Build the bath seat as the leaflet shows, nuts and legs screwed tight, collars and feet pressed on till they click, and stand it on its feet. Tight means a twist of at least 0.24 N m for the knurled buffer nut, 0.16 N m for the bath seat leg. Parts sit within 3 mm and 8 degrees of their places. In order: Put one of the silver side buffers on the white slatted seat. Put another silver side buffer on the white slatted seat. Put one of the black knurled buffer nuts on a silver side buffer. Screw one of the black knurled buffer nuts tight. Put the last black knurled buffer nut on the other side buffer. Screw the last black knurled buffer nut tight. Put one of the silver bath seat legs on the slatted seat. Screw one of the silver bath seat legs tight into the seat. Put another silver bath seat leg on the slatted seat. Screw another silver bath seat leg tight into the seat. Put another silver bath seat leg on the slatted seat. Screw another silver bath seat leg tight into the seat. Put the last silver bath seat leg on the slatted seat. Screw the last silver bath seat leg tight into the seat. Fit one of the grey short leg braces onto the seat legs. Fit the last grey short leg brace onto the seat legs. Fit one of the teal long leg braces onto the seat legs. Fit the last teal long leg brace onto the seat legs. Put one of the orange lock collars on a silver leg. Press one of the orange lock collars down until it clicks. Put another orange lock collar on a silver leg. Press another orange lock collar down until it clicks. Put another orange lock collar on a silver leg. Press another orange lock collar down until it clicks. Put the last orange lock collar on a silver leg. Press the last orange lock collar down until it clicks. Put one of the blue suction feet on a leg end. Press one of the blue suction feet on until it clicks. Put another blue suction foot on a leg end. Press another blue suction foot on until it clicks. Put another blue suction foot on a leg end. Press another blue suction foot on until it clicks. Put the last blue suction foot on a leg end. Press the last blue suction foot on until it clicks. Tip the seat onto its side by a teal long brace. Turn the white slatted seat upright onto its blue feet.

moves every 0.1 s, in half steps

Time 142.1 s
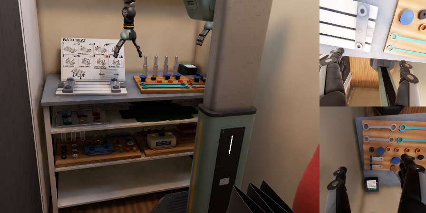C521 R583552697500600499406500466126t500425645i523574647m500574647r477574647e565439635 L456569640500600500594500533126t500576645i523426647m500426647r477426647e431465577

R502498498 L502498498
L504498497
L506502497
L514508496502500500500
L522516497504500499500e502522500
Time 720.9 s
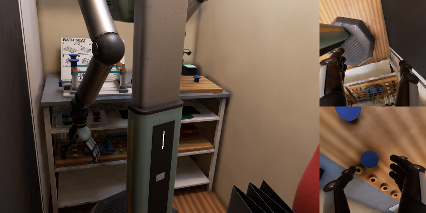C521 R535599708500600499450499413083t500449645i523549647m500550647r477549647e556479655 L420658503498600498400498505126t500576645i523426647m500426647r477426647e460533456

hold
hold
R502496498502502500500
hold
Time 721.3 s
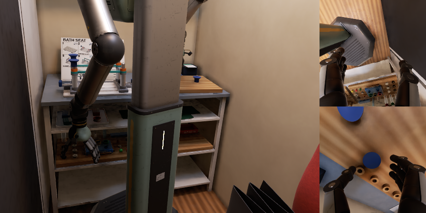C521 R536600708500600500450500414083t500449645i523549647m500550647r477549647e556479654 L420658503498600498400498505126t500576645i523426647m500426647r477426647e460533456

R502508498t500503500i500497500m500498500r500497500
R504528497t500505500i500495500m500496500r500495500
R506542497
R504548497i500496500m500496500r500496500
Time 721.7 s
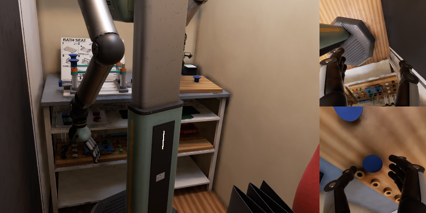C521 R537605708500600500449500414077t500452645i523545647m500547647r477545647e554482655 L420658503498600498400498505126t500576645i523426647m500426647r477426647e460533456

R500544498m500496500
R500532498t500502500
R500518498t500498500m500501500
R500506498t500505500i500496500m500498500r500496500
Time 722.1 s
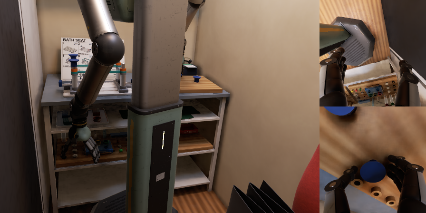C521 R537613709500600500449500414073t500454645i523543647m500544647r477544647e550487656 L420658503498600498400498505126t500576645i523426647m500426647r477426647e460533456

Rt500500499i500499500m500499500r500499500
Rt500501500i500499500m500499500r500499500
Rt500500499i500501500r500501500
Rt500501500
hold
R499496496i500501500
hold
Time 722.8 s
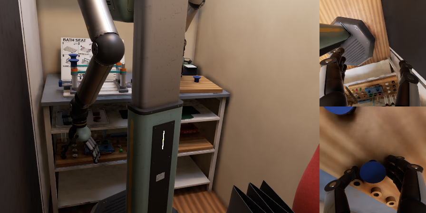C521 R537614708500600500449500414070t500455645i523542647m500543647r477542647e550487656 L420658503498600498400498505126t500576645i523426647m500426647r477426647e460533456

hold
R500496498
hold
Rt500502500i500498500m500499500r500498500
Rt500505500i500495500m500495500r500495500
Rt500509500i500491500m500492500r500491500
Rt500511500i500489500m500489500r500489500
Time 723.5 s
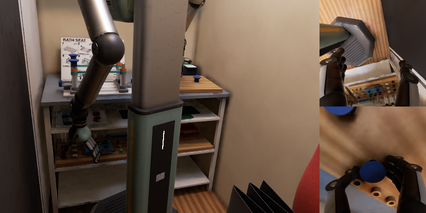C521 R537613708500600500449500414063t500459645i523539647m500540647r477539647e550487656 L420658503498600498400498505126t500576645i523426647m500426647r477426647e460533456

Rt500512500i500488500m500488500r500488500
Rt500512500i500488500m500488500r500488500
Rt500512500i500488500m500488500r500488500
Rt500512500i500488500m500488500r500488500
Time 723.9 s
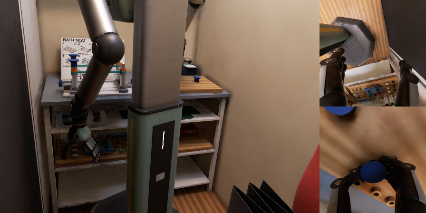C521 R537613708500600500449500414037t500472645i523525647m500527647r477525647e550487656 L420658503498600498400498505126t500576645i523426647m500426647r477426647e460533456

Rt500511500i500495500m500492500r500494500
Rt500498500i500494500m500499499r500494500
Rt500503499i500499499m500494498r500499499
Rt500507497i500497499m500491497r500497499
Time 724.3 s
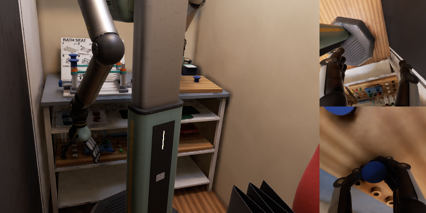C521 R537613708500600500449500414033t500475646i523518647m500525647r477517647e550487656 L420658503498600498400498505126t500576645i523426647m500426647r477426647e460533456

Rt500514495i500496498m500490497r500496498
Ri500496498m500490497r500496498
R500494498i500496499m500488497r500496499
R499484496m500486496r500496499
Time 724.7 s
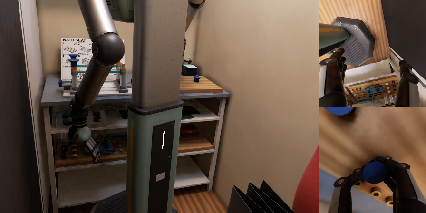C521 R537613708500600500449500414027t500480643i523515645m500525647r477515645e550487656 L420658503498600498400498505126t500576645i523426647m500426647r477426647e460533456

R499472496t500508498
R500470498
R500472498
R500482498
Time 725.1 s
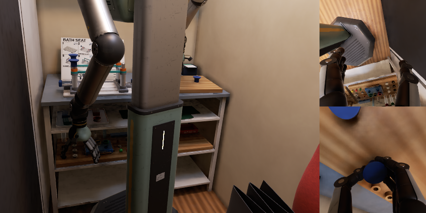C521 R537608708500600500449500414025t500481643i523514645m500524647r477513645e553483655 L420658503498600498400498505126t500576645i523426647m500426647r477426647e460533456

hold
hold
R489476494t500509498i500498500m500487497
R476454488
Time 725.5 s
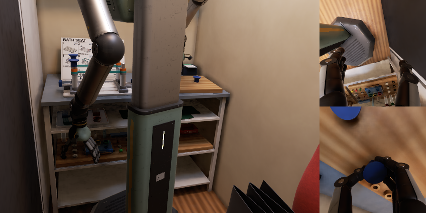C521 R536606708500600500449500414025t500481643i523513645m500523647r477513645e554482655 L420658503498600498400498505126t500576645i523426647m500426647r477426647e460533456

R450444477498498500500
R428444467496498501500i500497499m500486496r500497499
R413448463496498503500
R409454461496498503500e489480508
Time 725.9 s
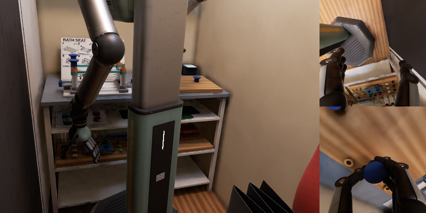C521 R521594702499600499450498413024t500481644i523512645m500523647r477513645e557477654 L420658503498600498400498505126t500576645i523426647m500426647r477426647e460533456

R407460462496498503500e478482514
R403464460
R403464458496500503500
R403464458494498503500
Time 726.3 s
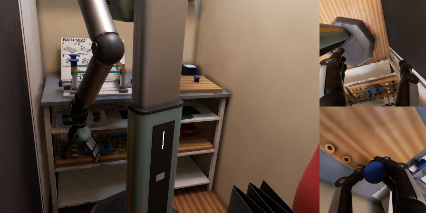C521 R501586693498600497451496413024t500481644i523512645m500523647r477512645e551474657 L420658503498600498400498505126t500576645i523426647m500426647r477426647e460533456

R403464458
R404466458496498501500
R405464460496498503500e446488520
R403464460496498503500e442486517
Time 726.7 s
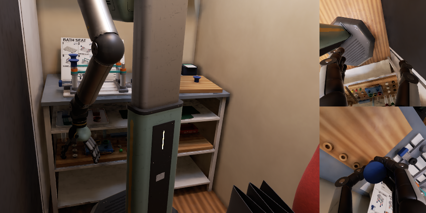C521 R480578685496600494453493412024t500481644i523512645m500523647r477512645e541472661 L420658503498600498400498505126t500576645i523426647m500426647r477426647e460533456

R405466460496498503500e438488518
R404466458496498503500
R404468458496500503500
R400470457496500503500
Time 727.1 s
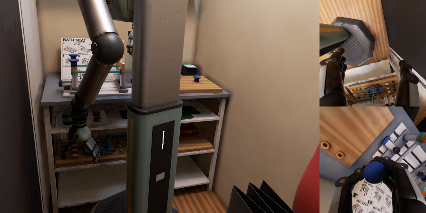C521 R459571676495599491454490412024t500482644i523512645m500523647r477512645e527470664 L420658503498600498400498505126t500576645i523426647m500426647r477426647e460533456

R405478460496498503500
R413488463496498501500
R435504472
R458518480498498502500
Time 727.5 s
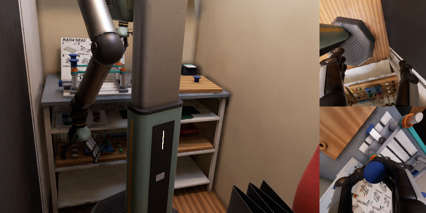C521 R440569668495599488455487412023t500482644i523512645m500523647r477512645e511471665 L420658503498600498400498505126t500576645i523426647m500426647r477426647e460533456

R482514491
hold
hold
hold
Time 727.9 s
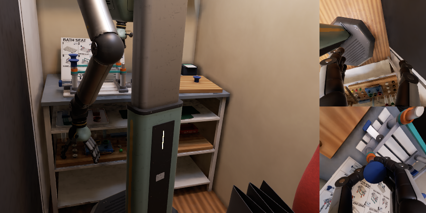C521 R438571667494599488455486412023t500482644i523512645m500523647r477512645e510472664 L420658503498600498400498505126t500576645i523426647m500426647r477426647e460533456

hold
R500502498
R502508498498500502500
R502510498e502504500
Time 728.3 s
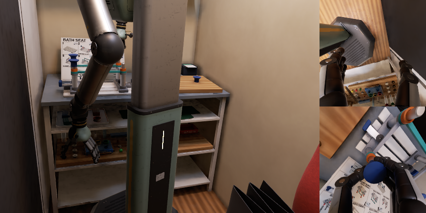C521 R438572667493599487456485412023t500482644i523512645m500523647r477512645e510473664 L420658503498600498400498505126t500576645i523426647m500426647r477426647e460533456

R502510500498500502500
R502510498
R502510498
R500510498
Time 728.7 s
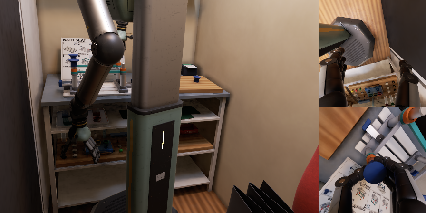C521 R438575667492599486456484412023t500482644i523512645m500523647r477512645e510474664 L420658503498600498400498505126t500576645i523426647m500426647r477426647e460533456

R500512498i500497499m500486496r500499500
R502514498
R502496498
hold
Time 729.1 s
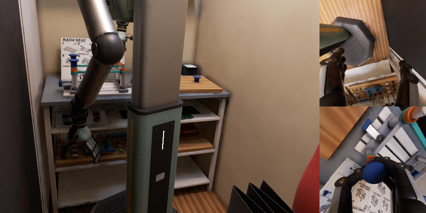C521 R438576667492599486456484412025t500481644i523511645m500524647r477513645e510474664 L420658503498600498400498505126t500576645i523426647m500426647r477426647e460533456

hold
hold
hold
hold
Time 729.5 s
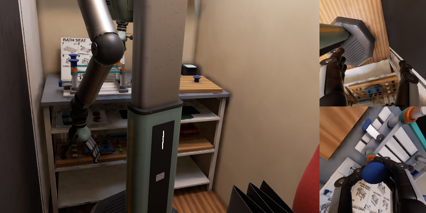C521 R438575667492599486456484412027t500480644i523512645m500524647r477513645e510474664 L420658503498600498400498505126t500576645i523426647m500426647r477426647e460533456

R500500498
R500502498
R502504498
R502506498
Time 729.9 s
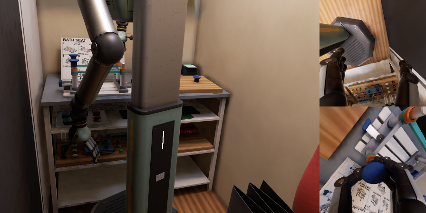C521 R438576667492599486456484412027t500480644i523512645m500524647r477514645e510474664 L420658503498600498400498505126t500576645i523426647m500426647r477426647e460533456

hold
hold
R500500498
R500502498
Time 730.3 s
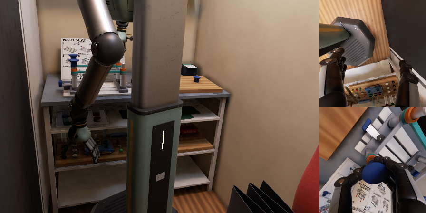C521 R438576667492599486456484412027t500480644i523512645m500524647r477514645e510475664 L420658503498600498400498505126t500576645i523426647m500426647r477426647e460533456

R502504498
R502504498
R502504498
R500504498
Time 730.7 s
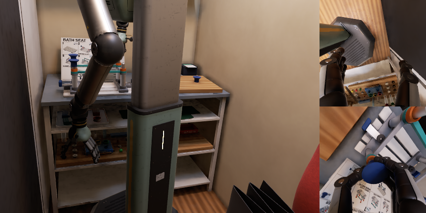C521 R438578667492599486456484412027t500480644i523512645m500524647r477514645e510475664 L420658503498600498400498505126t500576645i523426647m500426647r477426647e460533456

R500504500
R502504500
R502504498
hold
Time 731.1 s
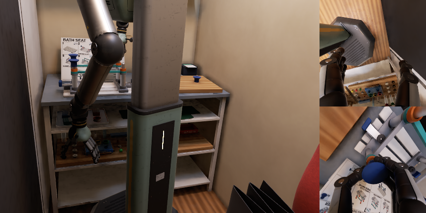C521 R438578667492599486456484412027t500480644i523512645m500524647r477514645e510476664 L420658502498600498400498505126t500576645i523426647m500426647r477426647e460533456

R500504500
hold
R502502498
R502500500
R502500500
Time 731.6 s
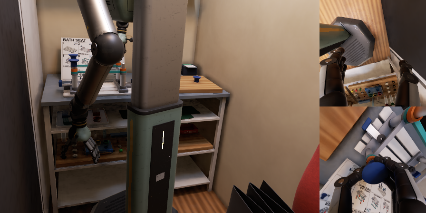C521 R438578667492599486456484412027t500480644i523512645m500524647r477514645e510476664 L420658503498600498400498505126t500576645i523426647m500426647r477426647e460533456

R502500498
R499498496
R500498498
R500500498
R502502498
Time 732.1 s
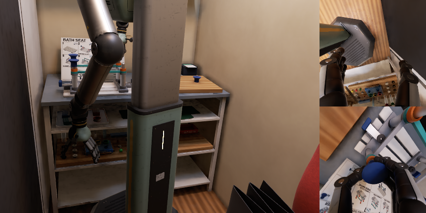C521 R438578667492599486456484412027t500480644i523512645m500524647r477514645e509476664 L420658503498600498400498505126t500576645i523426647m500426647r477426647e460533456

R500504498
Ri500498499r500496499
R501504496
R500502498
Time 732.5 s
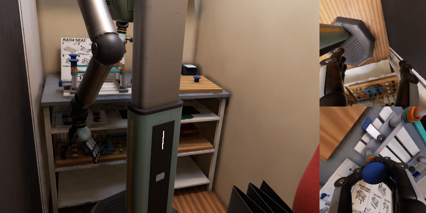C521 R438579667492599487456485412027t500480644i523512645m500524647r477514645e509476664 L420658503498600498400498505126t500576645i523426647m500426647r477426647e460533456

R500500500
hold
R502502500
hold
R502504498
hold
R502502502
R504500499
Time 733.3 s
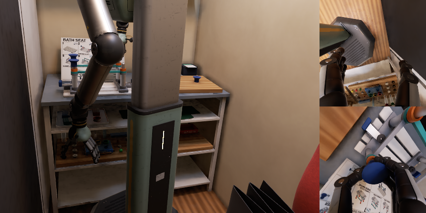C521 R438579667492599487456484412027t500480644i523512645m500524647r477514645e509476664 L420658503498600498400498505126t500576645i523426647m500426647r477426647e460533456

R504502497
hold
R502504500
R502506498
R504506499
R506502499
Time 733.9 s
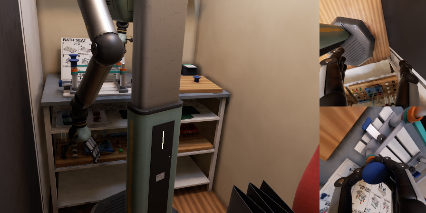C521 R438579667492599487456484412027t500480644i523512645m500524647r477514645e510476664 L420658502498600499400498505126t500576645i523426647m500426647r477426647e460533456

R504502497
R502504498
R502504498
R502506498
hold
R504502497
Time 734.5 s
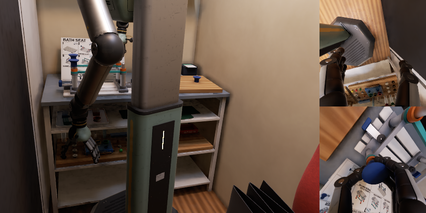C521 R438579667492599487456485412027t500480644i523512645m500524647r477514645e510476664 L420658503498600499400498505126t500576645i523426647m500426647r477426647e460533456

R503500495
hold
R502504498
hold
